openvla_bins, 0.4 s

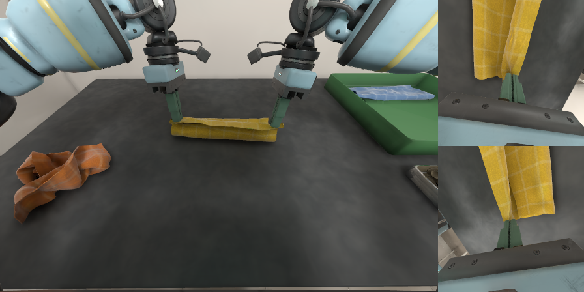R 143 -62 368, -10 82 56, 10 -56 82, 2. L -110 -78 383, 5 82 57, -10 57 -82, 2. Base. Head 0 49. Camera 311, 0 -66 -75

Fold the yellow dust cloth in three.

131 115 155 103 126 130 0 131 115 156 103 126 129 0 128 128 128 128 128
